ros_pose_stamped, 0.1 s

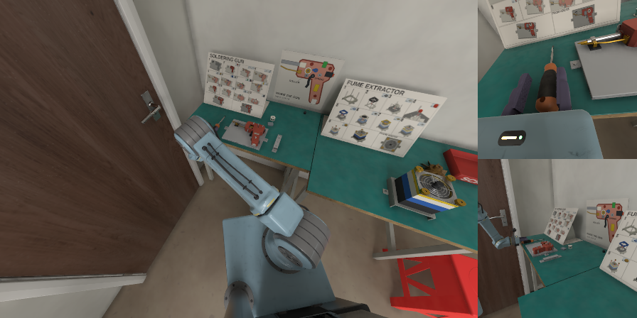R 685 207 43, 85 -52 -6, -53 -85 0, 43. Head -9 55. Camera 11 174 688, 57 -8 -82, -15 -99 0
pose: {position: {x: 0.6850, y: 0.2068, z: 0.0433}, orientation: {x: 0.700, y: -0.197, z: 0.660, w: 0.189}}
gripper: {position: 0.0429}
head: {pan: -0.149, tilt: 0.960}

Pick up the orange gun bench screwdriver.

pose: {position: {x: 0.6852, y: 0.2077, z: 0.0273}, orientation: {x: 0.700, y: -0.197, z: 0.660, w: 0.189}}
